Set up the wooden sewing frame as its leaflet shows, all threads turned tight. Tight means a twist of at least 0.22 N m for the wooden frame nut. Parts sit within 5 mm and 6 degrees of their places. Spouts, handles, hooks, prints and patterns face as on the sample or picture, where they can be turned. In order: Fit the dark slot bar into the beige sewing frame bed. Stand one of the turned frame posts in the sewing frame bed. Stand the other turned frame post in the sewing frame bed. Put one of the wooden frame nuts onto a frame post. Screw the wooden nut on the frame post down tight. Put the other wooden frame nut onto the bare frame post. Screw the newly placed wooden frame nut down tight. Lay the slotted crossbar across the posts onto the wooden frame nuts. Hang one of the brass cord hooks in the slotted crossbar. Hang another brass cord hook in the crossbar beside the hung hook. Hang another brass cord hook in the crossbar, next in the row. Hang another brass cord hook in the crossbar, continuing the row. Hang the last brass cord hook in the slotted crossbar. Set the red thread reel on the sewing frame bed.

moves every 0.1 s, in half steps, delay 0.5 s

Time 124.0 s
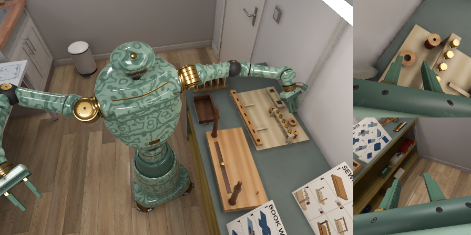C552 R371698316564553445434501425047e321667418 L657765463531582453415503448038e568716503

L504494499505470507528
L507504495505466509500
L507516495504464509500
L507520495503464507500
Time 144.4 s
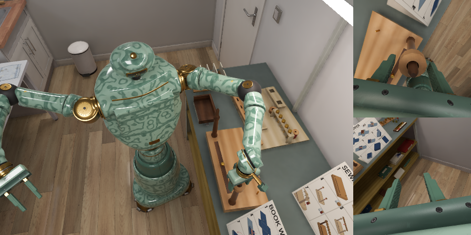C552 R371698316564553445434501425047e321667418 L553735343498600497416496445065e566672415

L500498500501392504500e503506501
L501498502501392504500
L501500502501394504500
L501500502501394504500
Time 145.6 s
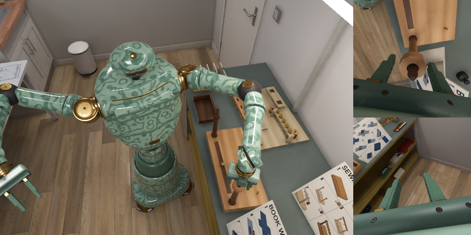C552 R371698316564553445434501425047e321667418 L553735343498600497600502494065e566672416

hold
hold
L500500500500508500490
L500500500499546498490e501502502
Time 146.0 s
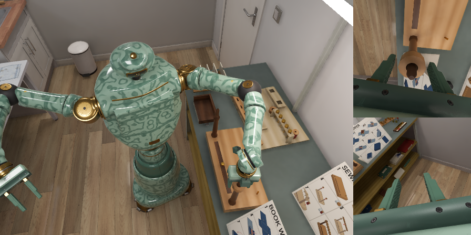C552 R371698316564553445434501425047e321667418 L553735343498600497600502498059e566672416

L500500500499588496500
L500502500499604496500e500502500
L502502499497606497500
L502504499496606495500e503504503
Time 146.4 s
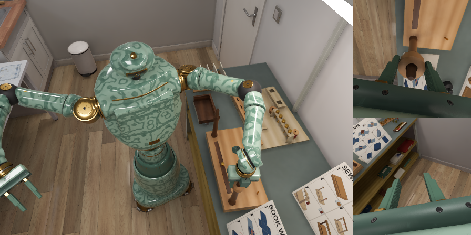C552 R371698316564553445434501425047e321667418 L553735343498600497600502496049e566672416

L501504497496608495500
L501504497496608495500e504506505
L501504497494606496500
L503504497492606497500e505500507
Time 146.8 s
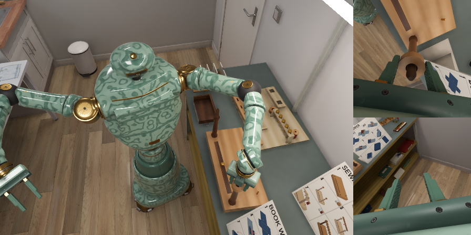C552 R370698316564553445434501425047e321668418 L552735343497600498571501430049e566672415

L503504497492608497500e507506508
L503504497492608497500
L503504497492608497500e508504510
L501504497491608499500
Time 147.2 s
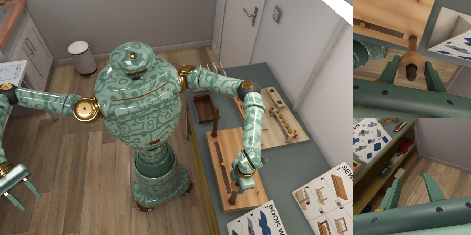C552 R370698317564553445434501425047e321667418 L552735344497600500487499401049e566672415

L501504497492608501500e510508509
L499504498494608500500
L499504498494608500500e507504508
L497502499494606500500e508508505
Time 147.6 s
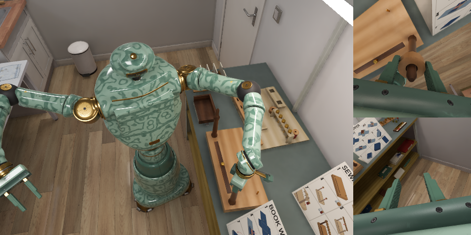C552 R370698316564553445434501425047e321667418 L552735343499600500425499434049e565672414

L497502499496606501500
L500504500497608499500e504504505
L500504500497608499500
L500502500497608499500e505504507
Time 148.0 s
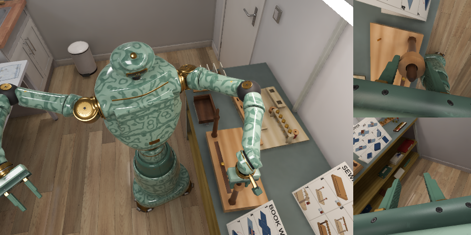C552 R371698316564553445434501425047e321667418 L553735343499600499401500511049e565672415

L500502500497608497500
L502502499497606497500e504504505
L501502497497606497500
L501502497495608498500e503502503
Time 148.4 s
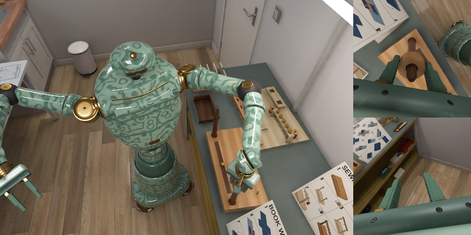C552 R370698316564553445434501425047e321667418 L552736343498600498448501586048e566672415

L501502497495608498500e507508506
L501502497493606498500
L500502496493600498500e507506506
L500502496493562498500
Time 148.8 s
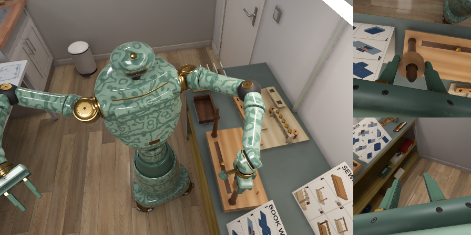C552 R370698317564553445434501425047e321667418 L552736344498600499517501598048e565672415

L500502496494522502500
hold
hold
L497502497494498502516
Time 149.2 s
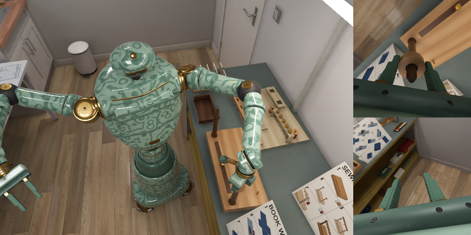C552 R371698317564553445434501425047e321667418 L553736344499600499583501556048e565672415

hold
hold
hold
L501498502499492503500
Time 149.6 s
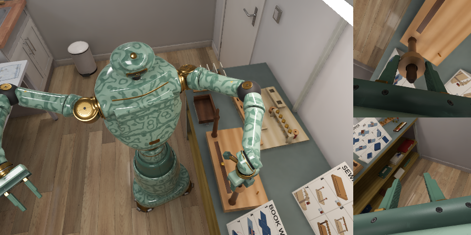C552 R371698317564553445434501425047e321667418 L553736344499600499588501547048e566672415

L501498502501454502500
L500498500501414504500
L500498500501396504500
L500498500501394504500
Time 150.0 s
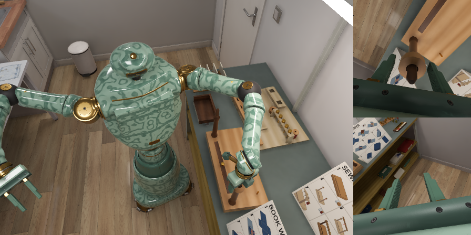C552 R370698316564553445434501425047e321667418 L552736343498600497588503548064e566673415

L500498500501392504500
L501498502501392504500e503504501
L501500502501394504500
L501500502501394504500
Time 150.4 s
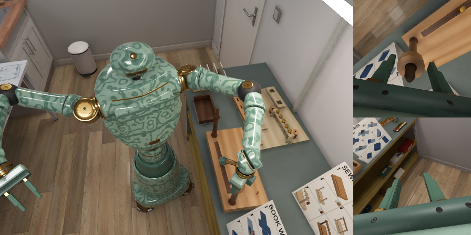C552 R370698316564553445434501425047e321667418 L553736343498600497550503587064e566672415

L500500500501392504500
L500498500501392504500
L500498500501394504500e502506499
L500498500501394504500
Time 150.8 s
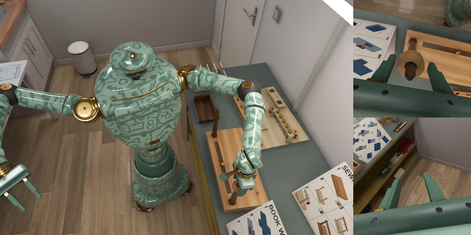C552 R371698316564553445434501425047e321667418 L553736343498600497461502592064e566672416

L501500502501392504500
L499498503501392504500
L499498503501394504500
L500500500501394504500
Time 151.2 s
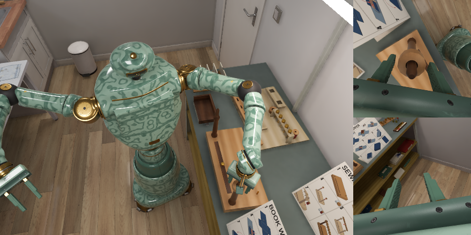C552 R371698316564553445434501425047e321667418 L553736343498600497410499544064e566673416

L502500499501392504500
L500498500501392504500e501506497
L500498500501394504500
L501500502503394503500
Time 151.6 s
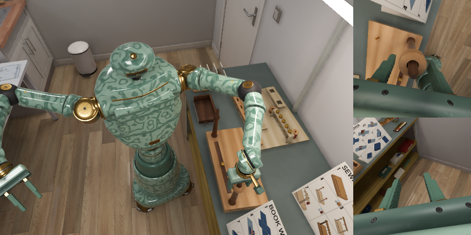C552 R370698316564553445434501425047e321667418 L553736343498600497411497454064e566672416

L501498502502392506500
L498498501501392504500
L500498500501394504500
L500500500501394504500
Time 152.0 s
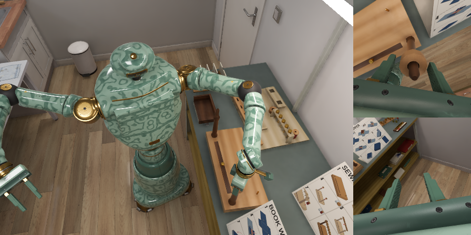C552 R371698316564553445434501425047e321668418 L553736343498600497473496404064e566673416

L501500502501392504500
L501498502501392504500e502504499
L501498502502394506500
L501500502502400506500
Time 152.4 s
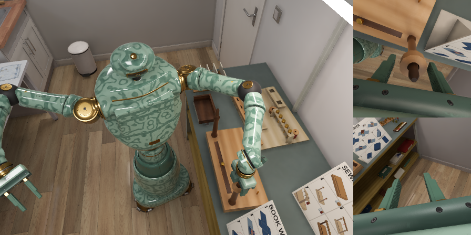C552 R370698316564553445434501425047e321668418 L553736343498600497552498415064e566672416

L500500500501438502500
L500498500500480500500
hold
L498500501500500500474
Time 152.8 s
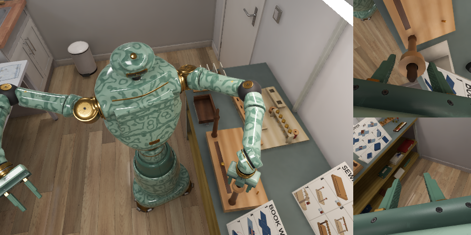C552 R370698316564553445434501425047e321667418 L553736343498600497598502480064e566673416

hold
hold
hold
L501500502500508500490
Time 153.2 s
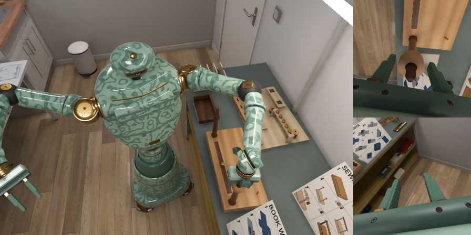C552 R371698316564553445434501425047e321667418 L553736343498600497600502498059e566672416

L501500502500546500500
L500502500499586498500e500502500
L500502500499604496500
L500502500498606494500e501502502
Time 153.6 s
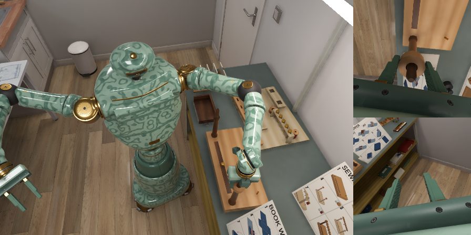C552 R371698316564553445434501425047e321667418 L553736343498600497600502497049e566672416

L500504500496606495500
L502504499496608495500e504504505
L501504497496608495500
L503504497494608496500e503502501
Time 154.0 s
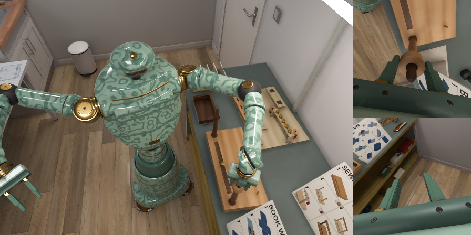C552 R371698316564553445434501425047e321667418 L553736343497600498584501446049e566672415

L503504497492608497500
L503504497492606497500e507504508
L500504496492606497500
L500504496493608498500e507506506
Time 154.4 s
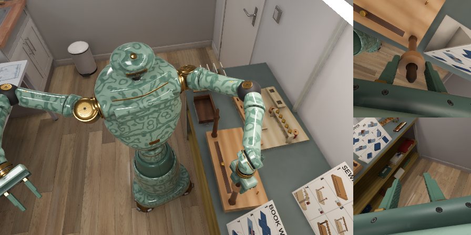C552 R370698317564553445434501425047e321667418 L553736344497600499508500400049e565672415

L499504496493608498500
L499504496494606500500e509508512
L499504498494608500500
L499504498494608500500e509508507
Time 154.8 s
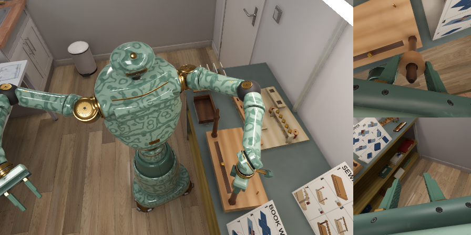C552 R371698316564553445434501425047e321667418 L553736344498600500440499420049e565671415

L499504498496608500500
L500504500497608499500e503504503
L499504498497606499500
L499504498497606499500e504510500
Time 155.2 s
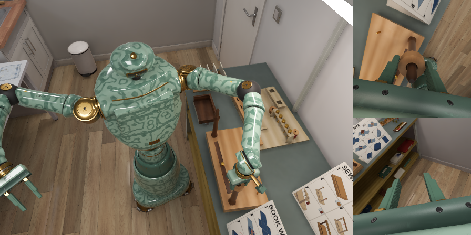C552 R371698317564553445434501425047e321668418 L553736343499600498401499489049e565672415

L500504500497608497500
L502504499495608498500e506506504
L501504497495608498500
L501504497495606498500e503502503
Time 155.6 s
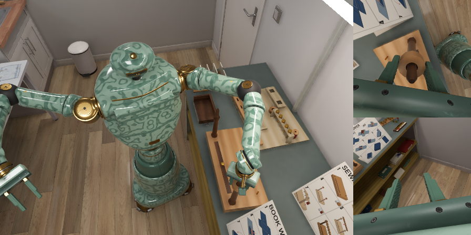C552 R370698317564553445434501425047e321668418 L553736343499600498424500565049e566672415

L501504497495606498500
L500504496495608498500e505504507
L500504496493608498500
L500504496493600498500e508506510
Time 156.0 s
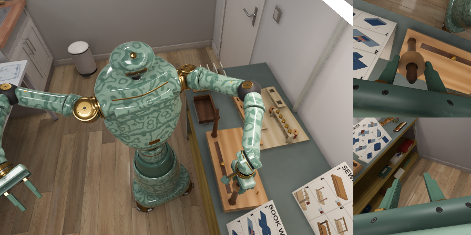C552 R370698317564553445434501425047e321667418 L553737344498600499507501600049e566672415

L499504496494562500500
hold
hold
hold
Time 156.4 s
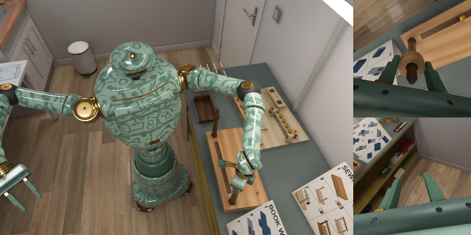C552 R370698317564553445434501425047e321667418 L553737344499600499571502571049e565672415

L499502498497500503515
hold
hold
hold
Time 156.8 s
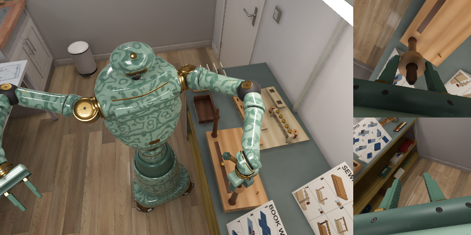C552 R370698317564553445434501425047e321667418 L553737343499600498587501549049e565672415

L498498501499476503500
L498498501499432503500
L500500500501402504500
L500500500501394504500e501506497
L500498500501392504500
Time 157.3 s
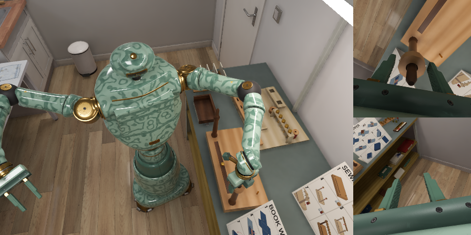C552 R371698316564553445434501425047e321667418 L553737343498600497587503548064e566672415

L501498502501392504500
L501498502501394504500
L500500500501394504500
L500500500501392504500
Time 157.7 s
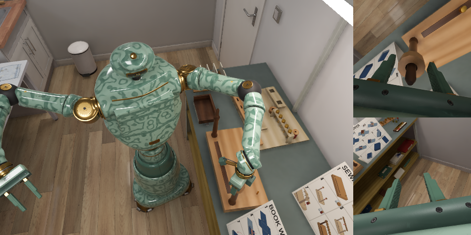C552 R370698316564553445434501425047e321667418 L552737343498600497540503591064e566673415

L500498500501392504500e502506499
L499498503501394504500
L501500502501394504500
L500500500501394504500
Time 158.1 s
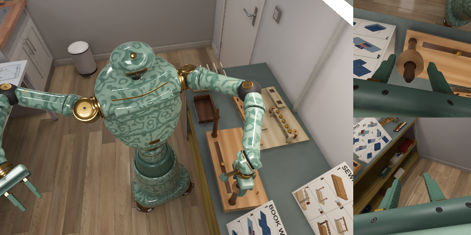C552 R371698316564553445434501425047e321667418 L553737343498600497460502592064e566672415

L500498500501392504500
L500498500501392504500
L501498502501394504500
L499498503501394504500e502504499
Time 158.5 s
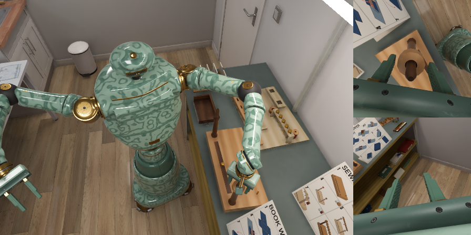C552 R371698316564553445434501425047e321667418 L553737343498600497410499543064e566673415

L498500501501392504500
L500500500501392504500
L501498502501394504500
L501498502501394504500
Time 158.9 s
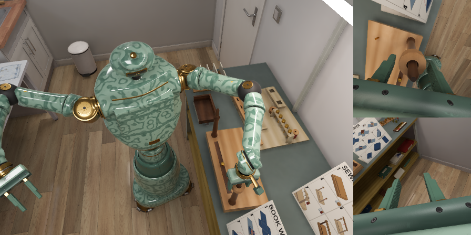C552 R371698316564553445434501425047e321667418 L553737343498600497411497454064e566672416

L500498500501392504500e500502500
L500498500502392506500
L500500500502392506500
L500498500501392504500
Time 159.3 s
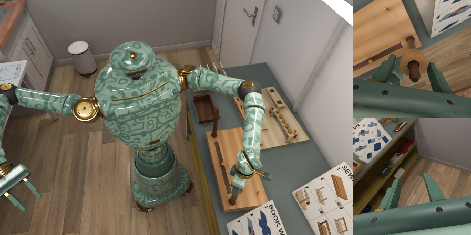C552 R371698316564553445434501425047e321667418 L553737343498600497464496407064e566672416

L499498503503394503500e501502502
L499498503503394503500
L500500500501394504500
L500500500501418504500
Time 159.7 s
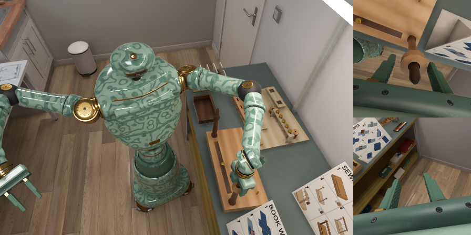C552 R371698316564553445434501425047e321668418 L553737343497600497544498410064e566672416

L501500502501460502500
hold
hold
L500498500500502500474
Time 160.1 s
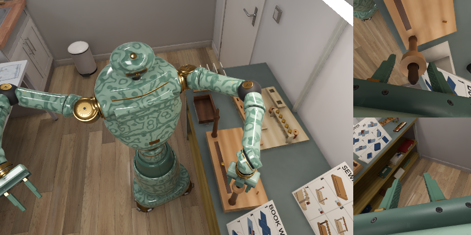C552 R370698316564553445434501425047e321667418 L553737343498600497596501471064e566672416

hold
hold
hold
L500500500500522500490
